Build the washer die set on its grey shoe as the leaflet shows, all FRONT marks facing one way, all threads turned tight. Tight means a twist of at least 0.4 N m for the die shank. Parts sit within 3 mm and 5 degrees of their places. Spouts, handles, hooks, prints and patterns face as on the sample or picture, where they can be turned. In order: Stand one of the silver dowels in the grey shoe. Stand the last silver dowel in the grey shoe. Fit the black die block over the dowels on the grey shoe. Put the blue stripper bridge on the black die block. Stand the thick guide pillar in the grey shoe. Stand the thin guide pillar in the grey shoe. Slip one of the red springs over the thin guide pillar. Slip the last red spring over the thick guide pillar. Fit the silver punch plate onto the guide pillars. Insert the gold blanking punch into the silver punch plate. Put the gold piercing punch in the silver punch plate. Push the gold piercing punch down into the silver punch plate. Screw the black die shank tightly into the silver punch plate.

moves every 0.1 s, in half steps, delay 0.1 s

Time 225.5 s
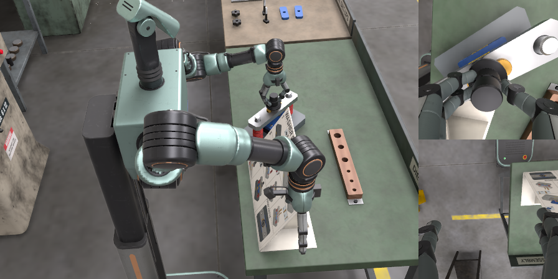C545 R539751427500600500497500600126t500425646i512574647m488574647e473653404 L545819624500600500598500518029t500523645i512477647m488478646e467774624

hold
Lt500491497i500509497m500506498
L497498500501496498500t500497499i500503499m500502499
L497498500500488500500t500501500i500499500m500499500
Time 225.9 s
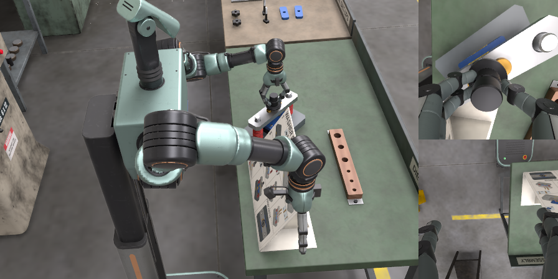C545 R539751427500600500497500600126t500425646i512574647m488574647e473653404 L545819624499600500599501517029t500523645i512476647m488478646e467774624

L497496500500478500500t500502500i500498500m500498500
L499498502500446500500t500503500i500496500m500497500
L496498502500416500500t500503500m500497500
L496498502500400500500
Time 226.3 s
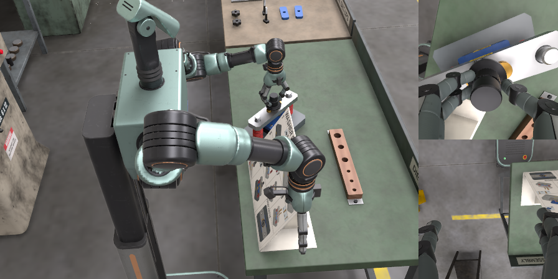C545 R539751427500600500497500600126t500425646i512574647m488574647e473653404 L545819624500600500590500543035t500526645i512474647m488475646e467774624

L496498499500394500500t500501500
L496498499500394500500
L496498499500394500500
L497498500500396500500t500501500m500499500
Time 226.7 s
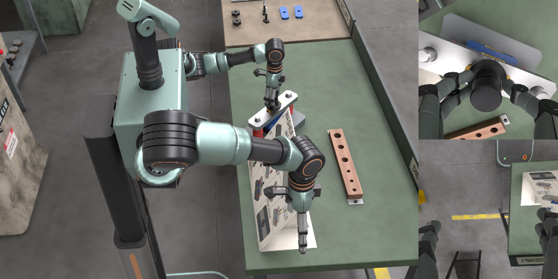C545 R539751427500600500497500600126t500425646i512574647m488574647e473653404 L545819624500600500537500593038t500528645i512472647m488473646e466773624

L497498500500394500500
L496498499500396500500
L497498498500396500500
L497498498500396500500
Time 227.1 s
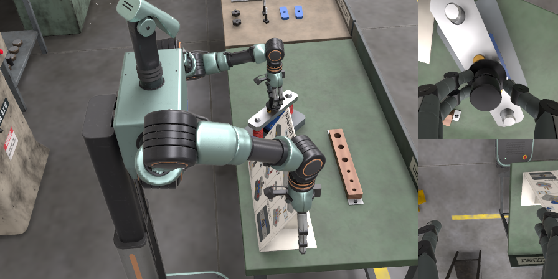C545 R539751427500600500497500600126t500425646i512574647m488574647e473653404 L544819624500600500471500596039t500528645i512472647m488472646e466773625

L497498498500394500500
L496498499500396500500
L496498499500394500500
L497498498498394499500
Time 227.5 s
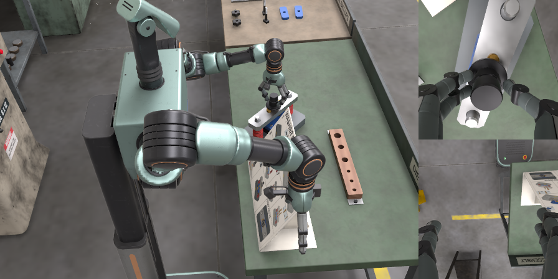C545 R539751427500600500497500600126t500425646i512574647m488574647e473653404 L544819624500600500409500542039t500529645i512472647m488472646e466773625

L497498498498396499500
L497498498500394500500
L498498499500396500500
L500498497500396500500
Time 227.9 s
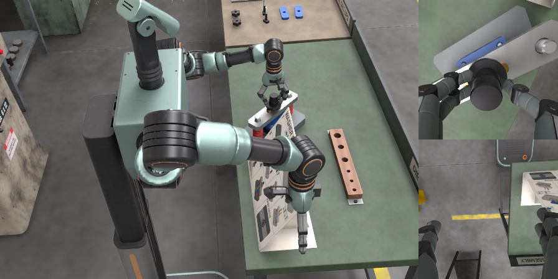C545 R539751427500600500497500600126t500425646i512574647m488574647e473653404 L544819624500600500405500468039t500529645i512472647m488472646e465773625

L500498497500396500500
L500498497500394500500
L498498499500400500500
L497498500500438500500
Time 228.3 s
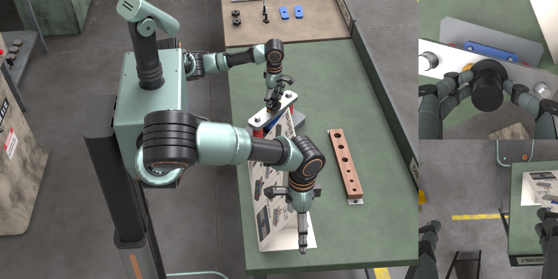C545 R539751427500600500497500600126t500425646i512574647m488574647e473653404 L545819624500600500453500412039t500529645i512472647m488472646e466773624

hold
hold
L497498498500500500500
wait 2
L498498499500502500500t500497500i500504500m500504500
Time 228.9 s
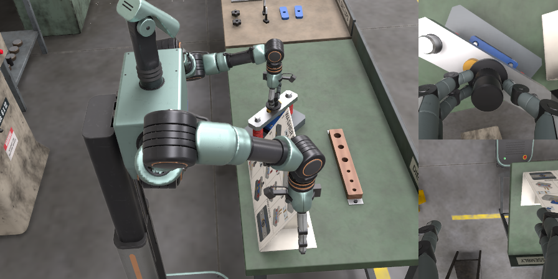C545 R539751427500600500497500600126t500425646i512574647m488574647e473653404 L544819624500600500470500404039t500529645i512472647m488472646e466774624

Lt500496500i500505500
L497498500500504500500i500505500m500504500
L497498500500508500500t500496500i500505500m500504500
L497498500500512500500t500501500i500505500m500504500
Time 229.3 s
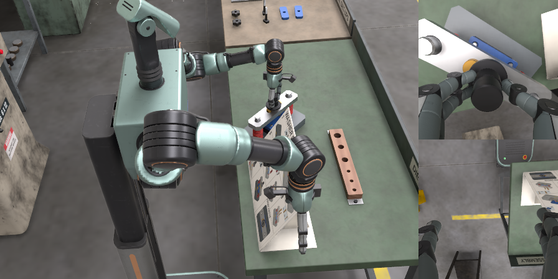C545 R539751427500600500497500600126t500425646i512574647m488574647e473653404 L545819623500600500469500405033t500526645i512476647m488475646e466774624

L497498500500522500500i500501500m500504500
L496498499500552500500t500497499i500503499m500501499
L496498499500582500500t500490498i500506498m500504499
L496498499500598500500t500487497i500509497m500507498
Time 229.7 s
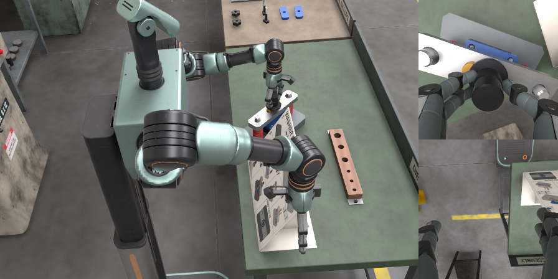C545 R539751427500600500497500600126t500425646i512574647m488574647e473653404 L544819624500600500443500418032t500526645i512477647m488478646e466774624

L497498498498598499500t500492498m500505499
L498498499498598499500t500492498i500510497m500506499
L498498499500600500500i500511497m500506498
L498496499501600498500t500490497i500512497m500507498
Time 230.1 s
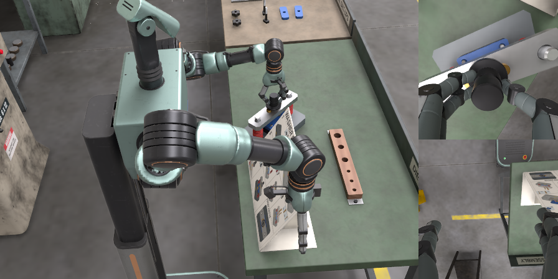C545 R539751427500600500497500600126t500425646i512574647m488574647e473653404 L544820624500600499403500475029t500524645i512477647m488479646e466773625

L496498499501600498500t500491497i500511497m500506498
L496498499500602500500t500490497i500512497m500507498
L496496499500602500500t500492498i500511497m500506499
L497498500500600500500t500490497i500512496m500507498
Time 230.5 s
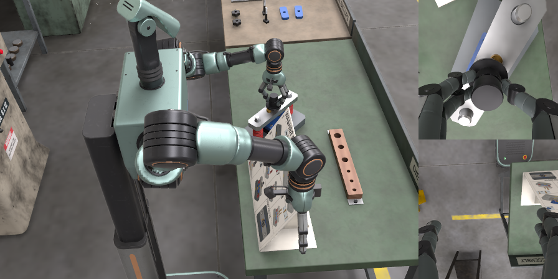C545 R539751427500600500497500600126t500425646i512574647m488574647e473653404 L544820624500600500411500545029t500523645i512477647m488479646e466773625

L497498500500600500500t500489497i500513496m500508498
L497498500500602500500t500488496
L497498500501594498500
L494498501501562498500
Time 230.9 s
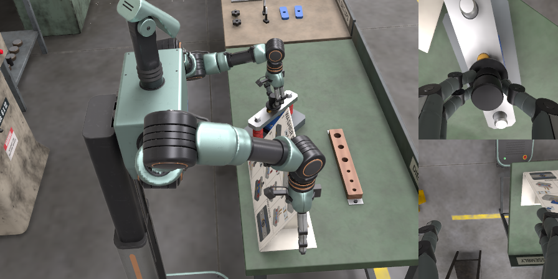C545 R539751427500600500497500600126t500425646i512574647m488574647e473653404 L545820624500600499462500592028t500523645i512477647m488479646e466773624

hold
hold
hold
L494496501500502500500t500480492i500520493m500515495
L496496502500506500500t500470485i500529488m500523490
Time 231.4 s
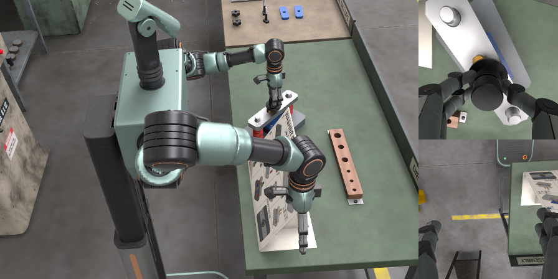C545 R539751427500600500497500600126t500425646i512574647m488574647e473653404 L545820624500600500480500598028t500523645i512477647m488479646e466773625

L496498502500516500500t500468484i500530487m500524489
L494496501502528501500t500468484i500531487m500525489
L494496501502546501500
L497496500500560500500
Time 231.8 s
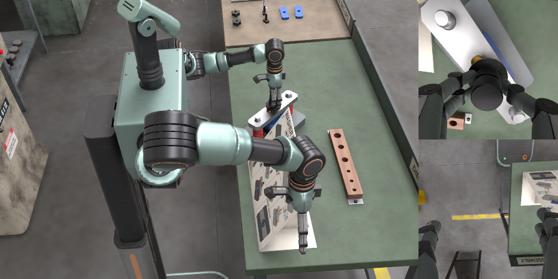C545 R539751427500600500497500600126t500425646i512574647m488574647e473653404 L545820624500600500491500600027t500522644i512477647m488480646e466773625

L496496502500568500500
L496496502501564498500
L496496502501542498500
hold
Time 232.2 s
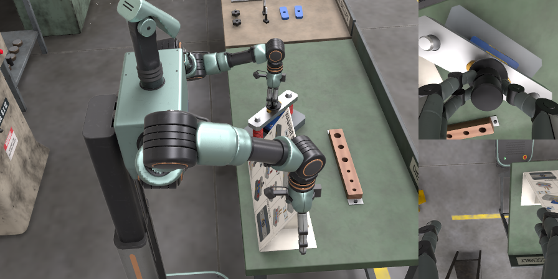C545 R539751427500600500497500600126t500425646i512574647m488574647e473653404 L545820624500600499534501594027t500522644i512477647m488480646e466773624

L496496502502504501500
hold
hold
L496496502500524500500
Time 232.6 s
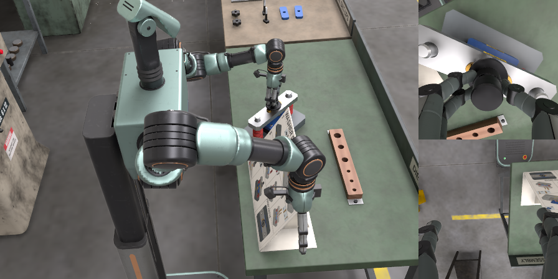C545 R539751427500600500497500600126t500425646i512574647m488574647e473653404 L545820624499600500541501591027t500522644i512477647m488480646e466774624

L496496502500544500500
L496496502501536498500
hold
hold
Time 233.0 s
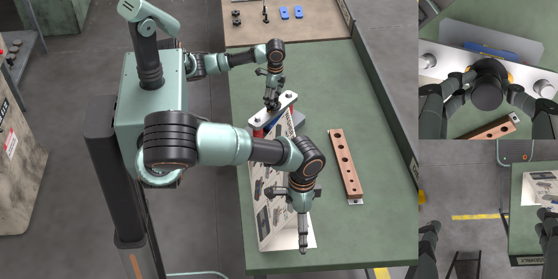C545 R539751427500600500497500600126t500425646i512574647m488574647e473653404 L545820624500600500558501582027t500522644i512477647m488480646e466774624

L496496502500518500500
L496496502500532500500
L496496502500526500500
hold
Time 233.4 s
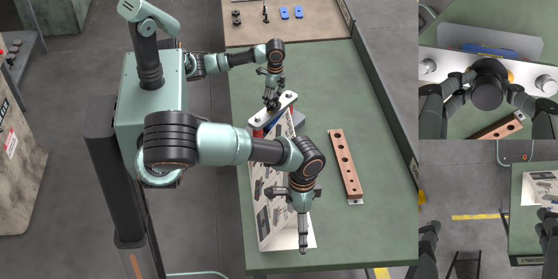C545 R539751427500600500497500600126t500425646i512574647m488574647e473653404 L545820624500600499566501575027t500522644i512477647m488480646e466774624

hold
L495496504501518498500
L495496504501532498500
L495496504502526501500
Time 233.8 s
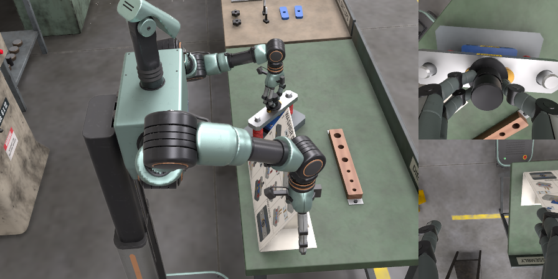C545 R539751427500600500497500600126t500425646i512574647m488574647e473653404 L545820624500600499571501570027t500522644i512477647m488481646e466774624

L495496504502512501500i500532486m500523490
hold
hold
Lt500475490i500525491m500517494
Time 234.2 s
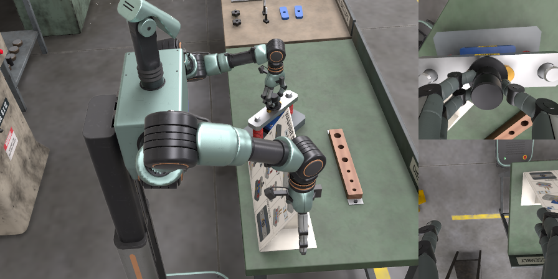C545 R539751427500600500497500600126t500425646i512574647m488574647e473653404 L545820624499600500578501563027t500522644i512476647m488481646e467774624

Lt500491497i500509498m500506498
Lt500501500i500499500m500499500
Lt500502500i500498500m500498500
L494498505500504500500t500503500i500497500m500497500
Lt500503500i500496500m500496500
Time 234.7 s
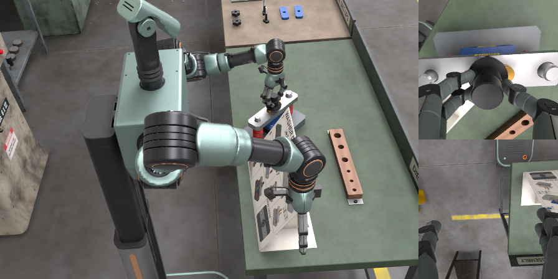C545 R539751427500600500497500600126t500425646i512574647m488574647e473653404 L545820623500600500578501562031t500525645i512474647m488479646e467774624

Lt500504500m500494500
L499498502t500504500i500498499m500494500
Lt500502500
Lm500498500
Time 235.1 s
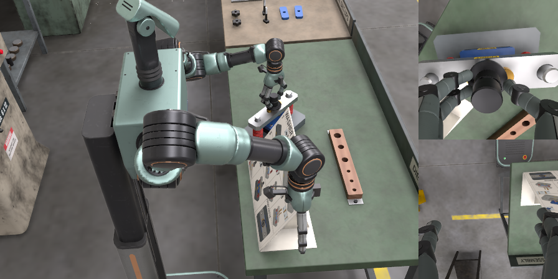C545 R539751427500600500497500600126t500425646i512574647m488574647e473653404 L545820624499600500579501561041t500530645i512471647m488472646e466774624

hold
hold
L496494499
L496478499
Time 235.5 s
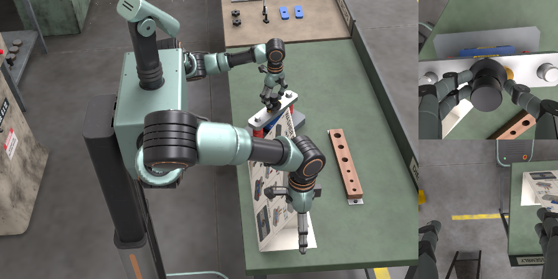C545 R539751427500600500497500600126t500425646i512574647m488574647e473653404 L545820624499600500579501561042t500530645i512471646m488471646e467774624

L497458500
L498438499
L492428491
L465432464
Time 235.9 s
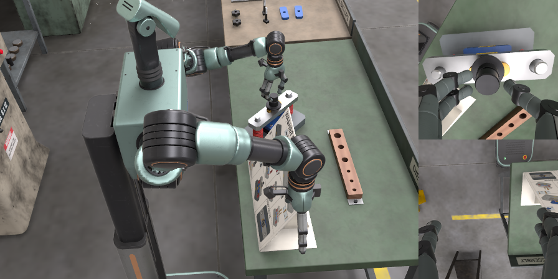C545 R539751427500600500497500600126t500425646i512574647m488574647e473653404 L545810624500600500579500561042t500530645i512471646m488471646e467770627

L438442436
L418458419500500500500
L417472418
L433482435
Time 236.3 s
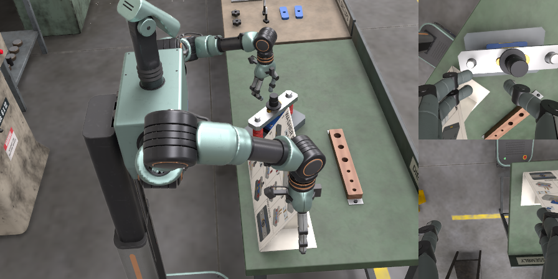C545 R539751427500600500497500600126t500425646i512574647m488574647e473653404 L532800611500600501579499561042t500530645i512471646m488471646e461760635

L460484460
L483490480
hold
hold
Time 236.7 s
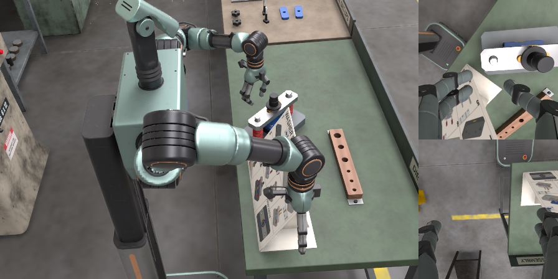C545 R539751427500600500497500600126t500425646i512574647m488574647e473653404 L525797603500600500579500561042t500530645i512471646m488471646e456751640

hold
hold
hold
L494498501
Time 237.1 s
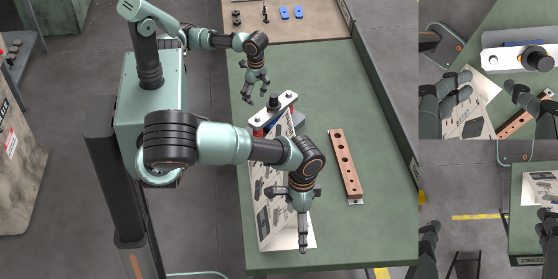C545 R539751427500600500497500600126t500425646i512574647m488574647e473653404 L526797604500600500579500561042t500530645i512471646m488471646e456751640

hold
L497498500
hold
hold
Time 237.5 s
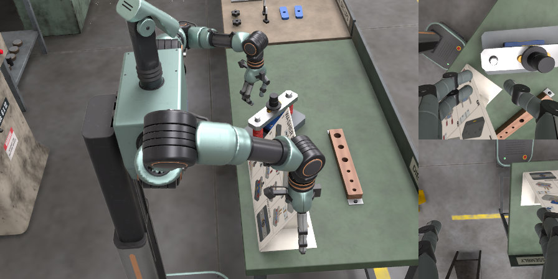C545 R539751427500600500497500600126t500425646i512574647m488574647e473653404 L525797604500600500579500561042t500530645i512471646m488471646e456750641

hold
hold
hold
hold
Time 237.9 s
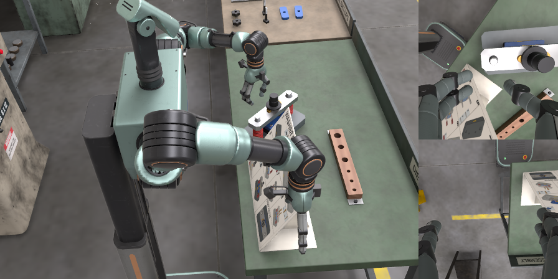C545 R539751427500600500497500600126t500425646i512574647m488574647e473653404 L525797604500600500579500561042t500530645i512471646m488471646e456750641

hold
hold
hold
hold
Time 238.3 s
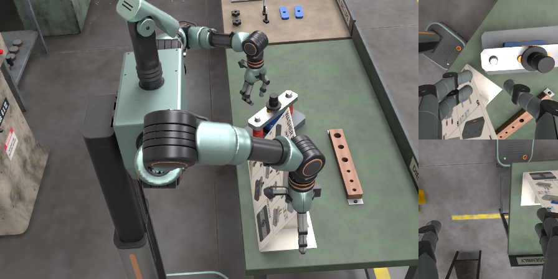C545 R539751427500600500497500600126t500425646i512574647m488574647e473653404 L525797604500600500579500561042t500530645i512471646m488471646e456750641

done
